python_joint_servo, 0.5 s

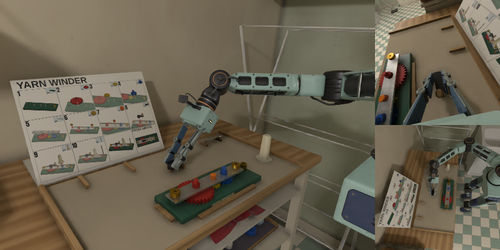R joints 52 102 87 96 110 -62 -55, 545 145 50, -1 64 -77, 100 2 0, 25. Torso joints 422. Base. Camera -2 589 416, 70 -63 -34, -66 -75 4
arm.servo_j([0.903, 1.775, 1.521, 1.670, 1.915, -1.089, -0.957])
arm.gripper.move(0.025)
torso.move(0.422)
base.move(0.000, 0.000, 0.000)

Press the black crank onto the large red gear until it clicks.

arm.servo_j([0.971, 1.706, 1.572, 1.865, 1.923, -1.092, -0.805])
arm.gripper.move(0.016)
